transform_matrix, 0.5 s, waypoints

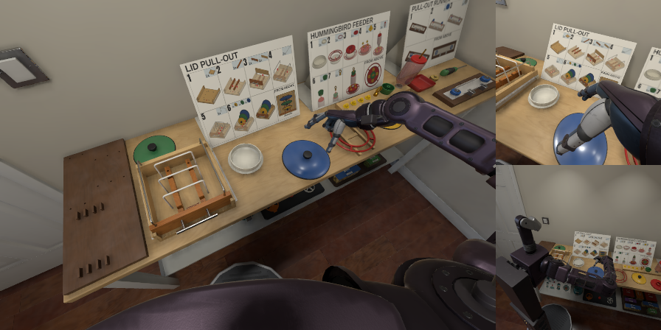R 473 -246 183, -17 47 -87, 94 34 0, 81, tips 12 -10 103, 20 89 105, 6 89 105, -8 34 55, -18 33 50. Base. Head -5 58. Camera 119 -10 623, 53 -5 -84, -9 -100 0
matrix: -0.294 0.941 -0.169 0.473 0.816 0.339 0.468 -0.246 0.497 0.000 -0.868 0.183; gripper: 0.081; thumb: 0.012 -0.010 0.103; index: 0.020 0.089 0.105; middle: 0.006 0.089 0.105; ring: -0.008 0.034 0.055; little: -0.018 0.033 0.050
base: 0.000 0.000 0.000
head: -0.093 1.006

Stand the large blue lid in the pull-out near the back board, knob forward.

matrix: -0.314 0.932 -0.182 0.516 0.808 0.363 0.464 -0.259 0.499 -0.001 -0.867 0.098; gripper: 0.047; thumb: 0.013 0.012 0.105; index: 0.020 0.072 0.105; middle: 0.005 0.071 0.105
head: -0.096 1.006
